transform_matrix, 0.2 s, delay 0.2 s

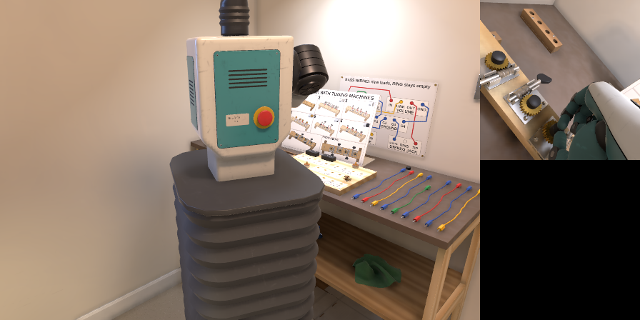R 675 -216 69, 2 0 -100, 70 -72 1, 0, tips 17 36 104, 19 53 105, 6 43 70, -10 40 63, -21 39 56. Base. Camera -742 209 510, 90 -26 -35, -29 -96 -2
matrix: 0.717 0.697 0.020 0.675 0.697 -0.717 0.002 -0.216 0.016 0.013 -1.000 0.069; gripper: 0.000; thumb: 0.017 0.036 0.104; index: 0.019 0.053 0.105; middle: 0.006 0.043 0.070; ring: -0.010 0.040 0.063; little: -0.021 0.039 0.056
base: 0.000 0.000 0.000

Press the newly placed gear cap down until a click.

matrix: 0.723 0.691 0.001 0.673 0.691 -0.723 0.000 -0.219 0.001 0.001 -1.000 0.075; gripper: 0.001; thumb: 0.018 0.033 0.106; index: 0.018 0.059 0.108; middle: 0.006 0.043 0.071; ring: -0.010 0.041 0.062; little: -0.021 0.039 0.057
